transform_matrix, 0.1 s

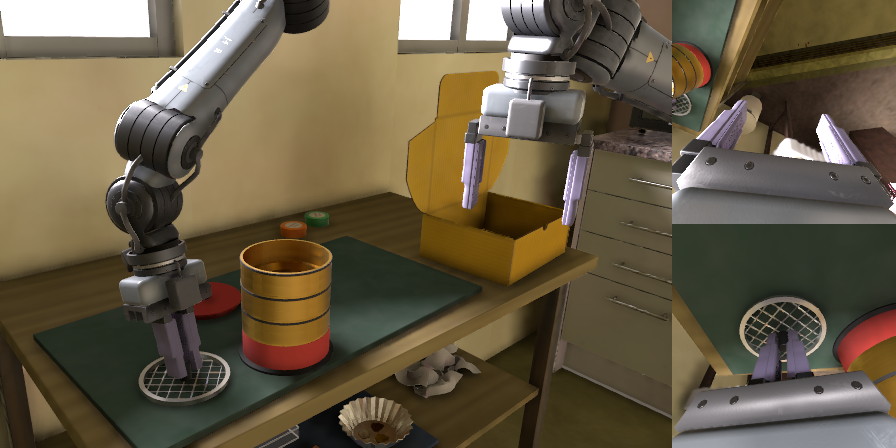R 537 -385 34, 5 26 -97, -98 19 0, 14. L 391 -29 265, 0 0 -100, 0 100 0, 94. Camera 1025 59 444, -85 -41 -33, -45 89 3
right matrix: -0.189 -0.981 0.047 0.537 -0.947 0.195 0.256 -0.385 -0.261 0.004 -0.965 0.034; gripper: 0.014
left matrix: -1.000 -0.001 0.003 0.391 -0.001 1.000 -0.002 -0.029 -0.003 -0.002 -1.000 0.265; gripper: 0.094

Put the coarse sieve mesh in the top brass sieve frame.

right matrix: -0.190 -0.981 0.050 0.537 -0.947 0.196 0.253 -0.385 -0.258 0.001 -0.966 0.036; gripper: 0.000
left matrix: -1.000 0.002 0.002 0.391 0.002 1.000 -0.002 -0.029 -0.002 -0.002 -1.000 0.265
